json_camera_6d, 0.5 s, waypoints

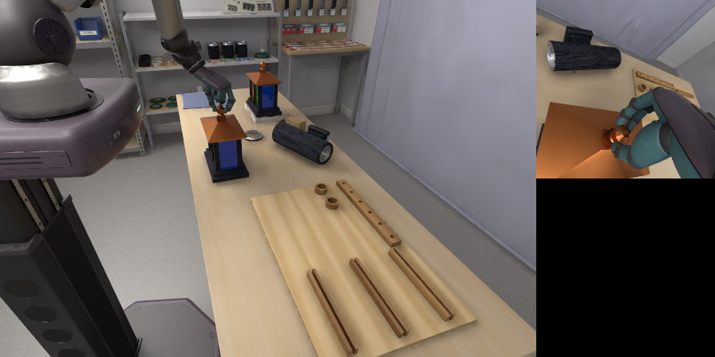R -155 -231 964, 0 82 57, 99 9 -12, 21, tips 15 27 124, 24 63 125, 6 64 125, -10 41 57, -22 42 51. Base. Camera 578, 1 -83 -56
{"arm": {"position": [-0.155, -0.231, 0.964], "rotation": [0.145, -0.566, 0.811, 0.989, 0.085, -0.117], "gripper": 0.021, "thumb": [0.015, 0.027, 0.124], "index": [0.024, 0.063, 0.125], "middle": [0.006, 0.064, 0.125], "ring": [-0.010, 0.041, 0.057], "little": [-0.022, 0.042, 0.051]}, "base": [0.000, 0.000, 0.000]}

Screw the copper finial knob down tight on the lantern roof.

{"arm": {"position": [-0.157, -0.231, 0.964], "rotation": [0.265, -0.542, 0.797, 0.964, 0.155, -0.216], "gripper": 0.030, "thumb": [0.015, 0.022, 0.125], "index": [0.024, 0.068, 0.125], "middle": [0.006, 0.069, 0.125], "ring": [-0.010, 0.041, 0.057], "little": [-0.021, 0.042, 0.051]}, "base": [-0.001, 0.000, 0.000]}
